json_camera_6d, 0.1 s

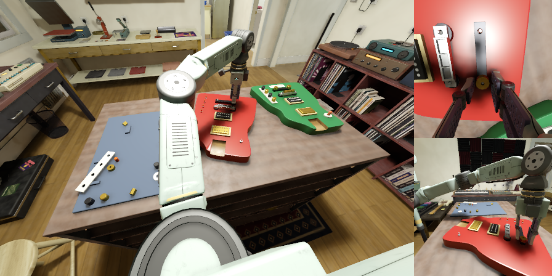R 140 -205 705, 4 65 76, 22 -75 63, 30. Base. Head -14 48. Camera 465, 0 -67 -74
{"arm": {"position": [0.140, -0.205, 0.705], "rotation": [-0.974, -0.146, 0.176, 0.225, -0.745, 0.627], "gripper": 0.030}, "base": [0.000, 0.000, 0.000], "head": [-0.243, 0.838]}

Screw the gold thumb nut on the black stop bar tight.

{"arm": {"position": [0.140, -0.205, 0.704], "rotation": [-0.969, 0.208, -0.132, -0.243, -0.731, 0.638], "gripper": 0.030}, "base": [0.000, 0.000, 0.000], "head": [-0.242, 0.838]}
